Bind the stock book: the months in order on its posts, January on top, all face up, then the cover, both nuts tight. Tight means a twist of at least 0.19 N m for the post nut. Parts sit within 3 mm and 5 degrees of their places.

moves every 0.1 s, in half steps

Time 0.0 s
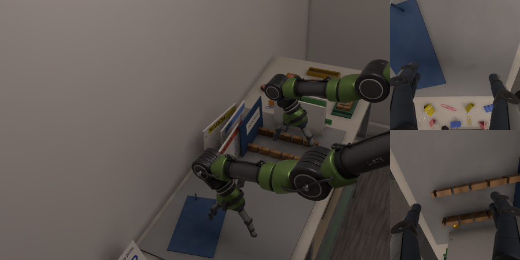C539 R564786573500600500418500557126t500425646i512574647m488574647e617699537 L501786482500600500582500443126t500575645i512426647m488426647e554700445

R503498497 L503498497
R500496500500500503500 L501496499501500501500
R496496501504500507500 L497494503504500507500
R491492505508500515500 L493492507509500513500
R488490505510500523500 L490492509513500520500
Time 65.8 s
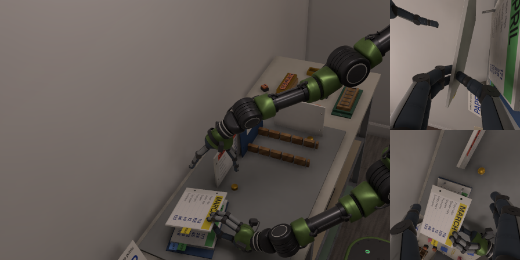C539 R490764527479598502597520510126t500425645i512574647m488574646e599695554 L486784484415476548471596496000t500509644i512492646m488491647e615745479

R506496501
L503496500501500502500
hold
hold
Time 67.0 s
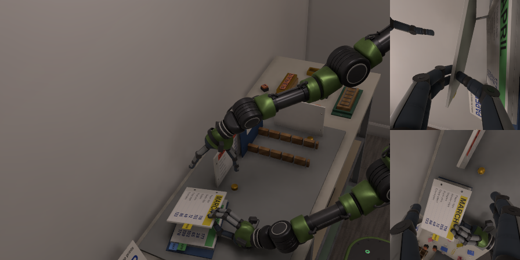C539 R490764527479598502597520510126t500425645i512574647m488574646e599695554 L486787490416475547467594492000t500509644i512492646m488491647e615745480

L503510500
L502508499t500484493m500521488
L502506496
hold
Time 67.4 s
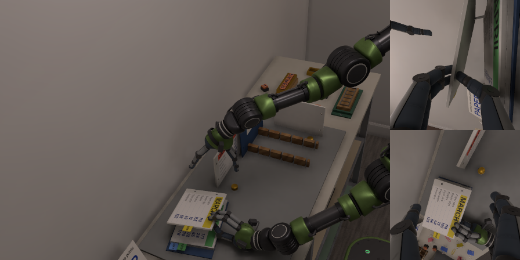C539 R490764526479598502597520510126t500425645i512574647m488574646e599695554 L486789490415474547467594491000t500509644i512492646m488491647e614745479

L502500496
L501498494
L501500494500500500500
L499502496500500490500
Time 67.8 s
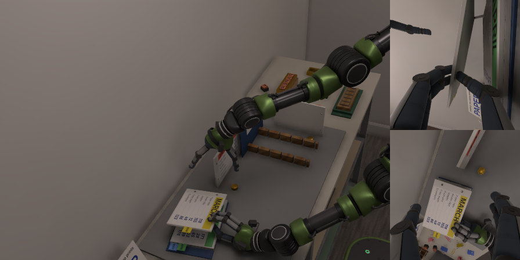C539 R490764527479598502597520510126t500425645i512574647m488574646e599695554 L486790489416475547467594491000t500509644i512492646m488492646e613745479

L500506497502498479500
L499508498502496469500
L500512500503494463500
L502514499502494459500
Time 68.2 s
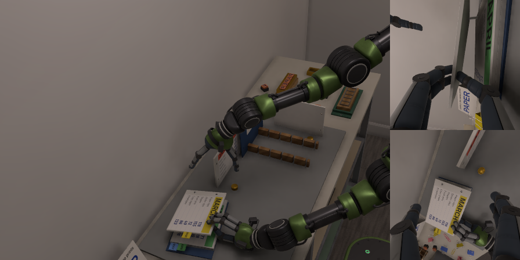C539 R490764526479598502597520510126t500425645i512574647m488574646e599695554 L485792489411490545486599493000t500509644i512492646m488492646e615745480

L504516499503494456500
L504514499503494453500
L503512500503494453500
L500508500502494454500
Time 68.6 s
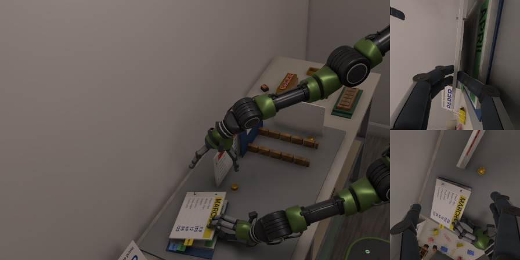C539 R490764526479598502597520510126t500425645i512574647m488574646e599695554 L485796488411515542514599494000t500510645i512493646m488493646e615745480

L500504500502494454500
L501500502502492454500
L501500502502492454500m500518490
L500500503503494453500
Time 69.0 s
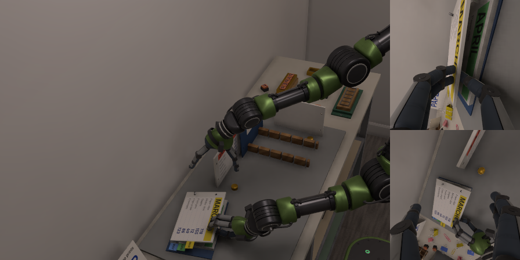C539 R490764526479598502597520510126t500425645i512574647m488574646e599695554 L485797488416539539540591497000t500511646i512494645m488493645e611744480

L500502503503494453500
L500506503505494455500t500480491i500512494
L500508503503494456500
L500506503503496463500t500478489i500510495m500518491
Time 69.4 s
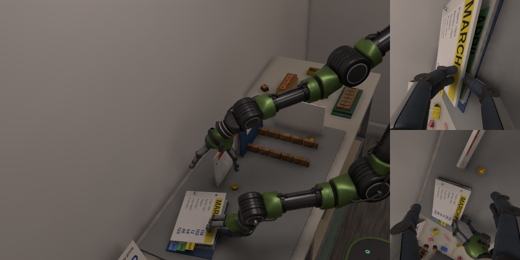C539 R490764526479598502597520510126t500425645i512574647m488574646e599695554 L485798488427558537563578500003t500514647i512496644m488492645e601742479

L502506503503498470500
L502506503503498480500i500508496
Lt500474485i500511495m500518493
hold
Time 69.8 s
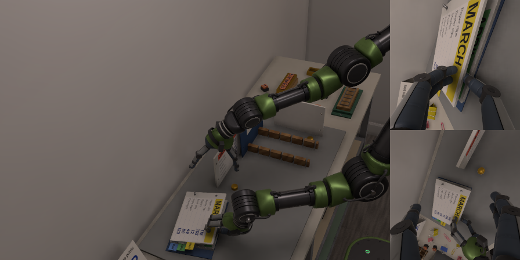C539 R490764527479598502597520510126t500425645i512574647m488574646e599695554 L485798488432563536568573501005t500515647i512496644m488490645e597741478

hold
L503498500500500500500
hold
hold
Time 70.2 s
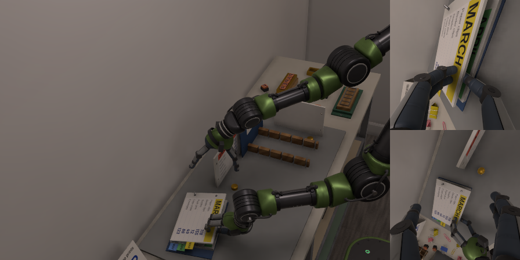C539 R490764527479598502597520510126t500425645i512574647m488574646e599695554 L485798488430562536566575501004t500514647i512496644m488490645e598741478

hold
hold
L503498500500500500500
hold
L503498500
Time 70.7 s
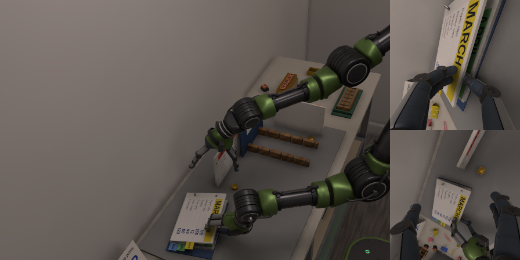C539 R490764526479598502597520510126t500425645i512574647m488574646e599695554 L485798488429561536565576500004t500514647i512496644m488490645e599741479

hold
L503496500500500500500
hold
L503498500
hold
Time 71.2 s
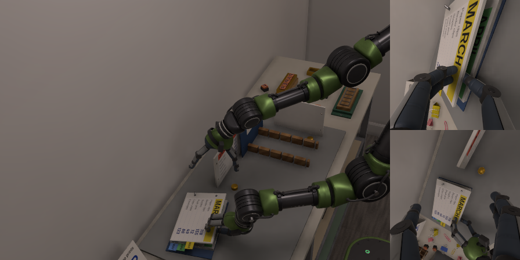C539 R490764526479598502597520510126t500425645i512574647m488574646e599695554 L485798488428560535564577500004t500514646i512496644m488491646e599742479

Lt500477489i500510496m500516494
L504504502501500492500t500489496i500505498m500508498
L503510505504500482500t500501500i500499500m500499500
L503512505504500482500t500502500i500498500m500498500
Lt500502499i500497500m500498499
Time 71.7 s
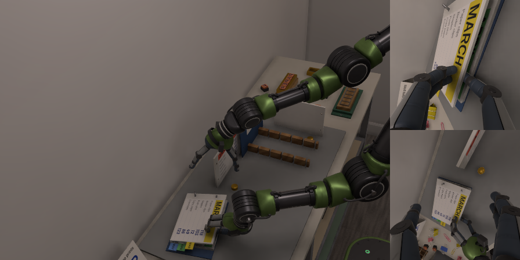C539 R490764526479598502597520510126t500425645i512574647m488574646e599695554 L485799488431563536568573501007t500516647i512496644m488488646e596741478

Lt500503499i500496500m500498499
Lt500506499i500490501m500495500
L504500502500500497500i500489502m500494500
Lt500507500m500494501
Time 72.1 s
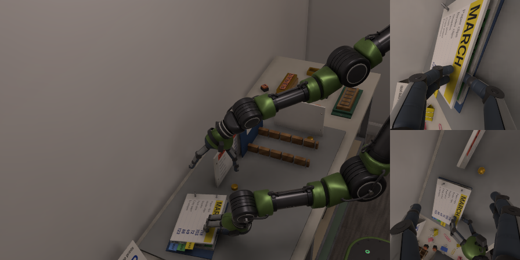C539 R490764526479598502597520510126t500425645i512574647m488574646e599695554 L485799488434565537571571502015t500517645i512487645m488483646e595740478

Li500495502m500498501
L506500501i500497501
Lt500506501m500502500
L506498501
L506498501
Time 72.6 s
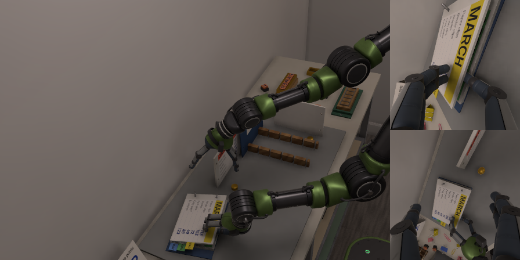C539 R490764526479598502597520510126t500425645i512574647m488574646e599695554 L485799489434566537571570502021t500519644i512482646m488481647e595740478

L507496500t500505502
L512496496t500505502
L520498493
L526498489
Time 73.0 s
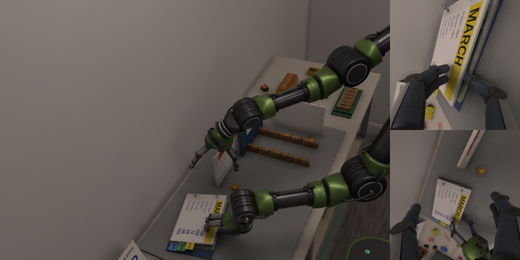C539 R490764526479598502597520510126t500425645i512574647m488574646e599695554 L486798488434566537571570502023t500521645i512482646m488481647e596741478

L531500485t500503501
L534490483
L536476482t500498500
L533464484t500496499
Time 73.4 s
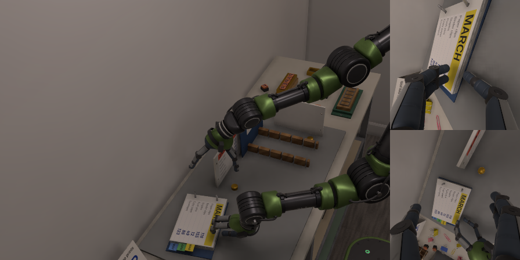C539 R490764526479598502597520510126t500425645i512574647m488574646e599695554 L492797485434566537571570502025t500524646i512482646m488481647e602742478

L528460487
L517468493
L509482496
hold
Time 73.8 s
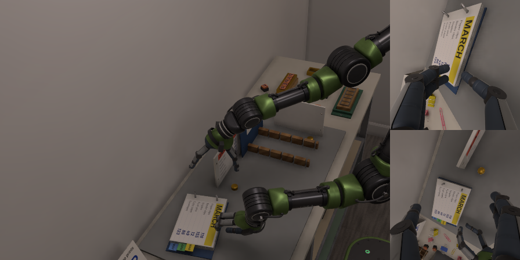C539 R490764526479598502597520510126t500425645i512574647m488574646e599695554 L495792483434566537571570502022t500520645i512482646m488481647e605743478

hold
hold
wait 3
L501498504
hold
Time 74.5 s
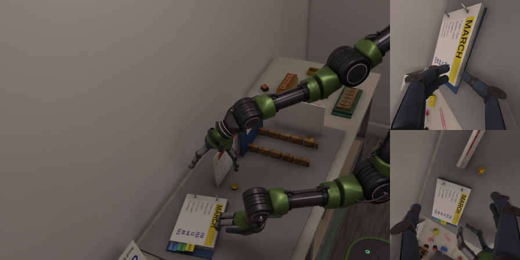C539 R490764526479598502597520510126t500425645i512574647m488574646e599695554 L495792483434566537571570502022t500520645i512482646m488481647e605743478

hold
hold
R503494505500500503500 L509500516495508503500t500502500i500498500m500498500
R502490506498502504500 L514504534490518507500i500497500
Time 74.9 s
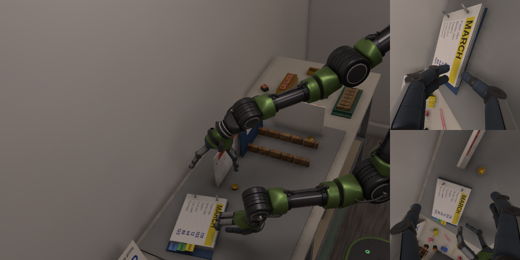C539 R490764526479598501597521510126t500425645i512574647m488574646e600696554 L495792484434566537571571501022t500520645i512481646m488481647e605743478

R498486511495502506500 L527508565480534514500
R495482513491504509500 L537508586472548520500
R496478518488506511500 L555506604464560526500
R500472517485508510500 L567500607461566531500
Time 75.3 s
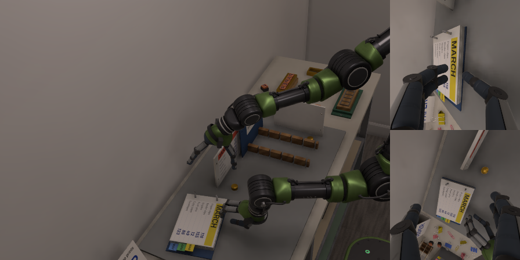C539 R488762528475597498596525507126t500425645i512574647m488574646e602700556 L500794497438565544560575472026t500522645i512479646m488479647e611745481

R508474514484510509500 L584492597458566530500
R513474508482512506500 L597486583458562528500
R511476502479514505500 L613488572460554519500
R504474495476514505500 L623494569458546510500
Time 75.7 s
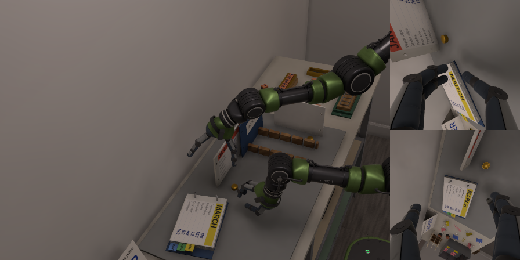C539 R489757530470595489595530497126t500425645i512574647m488574646e606708559 L517792513445568549530571436026t500522645i512479647m488479647e627746482

R489470481475512506500 L606500576455538503500
R474460467473510507500 L574498590451534501500
R466454456477506506500 L526486612451532501500
R466454453484504504500 L493468631454530504500
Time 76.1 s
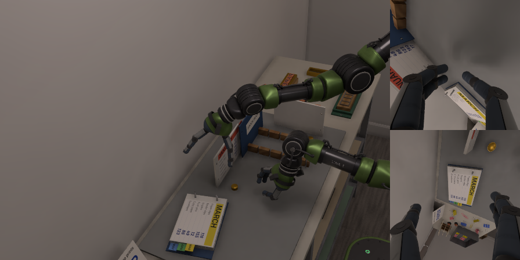C539 R485751525466591477594532486126t500425645i512574647m488574646e604705559 L531792528454580539512549414026t500522645i512479646m488479647e630746481

R476462460491500501500 L478456641462530505500
R487470472499498498500 L482450643472528505500
R497478482505494497500 L496450646479528505500
R503484488508494497500 L511450649483528504500
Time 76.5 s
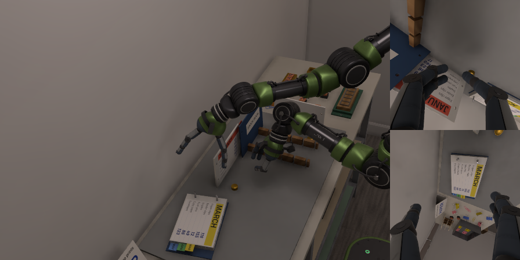C539 R481746519466591475594531486126t500425645i512574647m488574646e600697556 L527785553457585530495530405026t500522645i512479646m488479647e615744494

R505490494510494497500 L526454649485528503500
R504496499512494496500 L537456644487526502500
R503498505515492497500 L550460642488526501500
R506500508516492496500 L563460639488526501500
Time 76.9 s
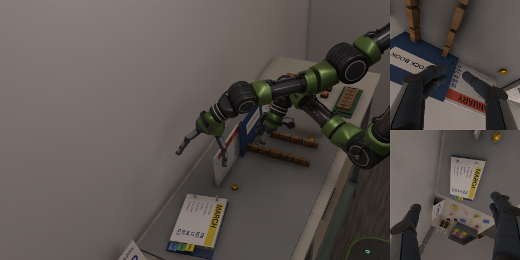C539 R481745518469593480595530492126t500425645i512574647m488574646e598692554 L533777578460587528479521405026t500522645i512479646m488479647e608740510

R507500510516492496500 L574462634488526501500
R508502511516492496500 L581462627491524501500
R507502513516492496500 L592464621491524501500
R508502514518492497500 L599464618491524501500
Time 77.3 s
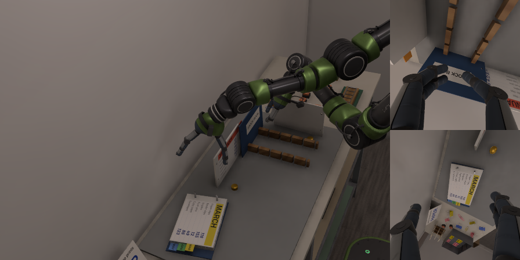C539 R482746520472595487596528499126t500425645i512574647m488574646e596688553 L544772599464589528466516407026t500522645i512479646m488479647e608734525

R508502514516492498500 L602464609491524501500
R509502513515492497500 L599466597491522501500
R507502510510494497500 L582472574494518502500
R506500508509496499500 L563480551496514501500
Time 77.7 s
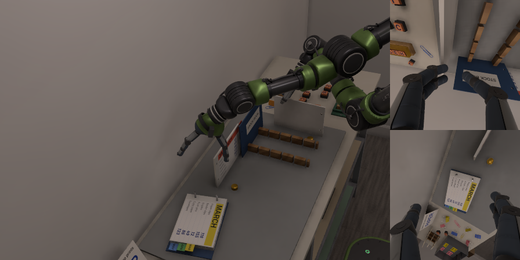C539 R482747522475597495597525507126t500425645i512574647m488574646e595685552 L563765619467590528452509413026t500522645i512479646m488479647e613727537

L536488526
hold
L504498502
hold
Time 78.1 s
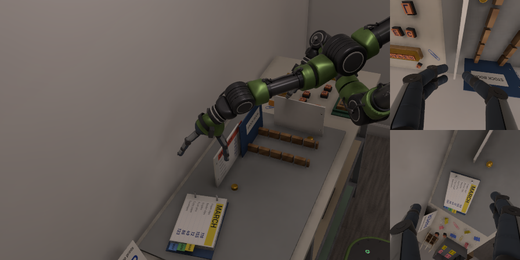C539 R482747523475597497597525508126t500425645i512574647m488574646e595684552 L568764623468590528449508414026t500522645i512479646m488479647e615726539

hold
hold
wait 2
R504498499 L502500496
hold
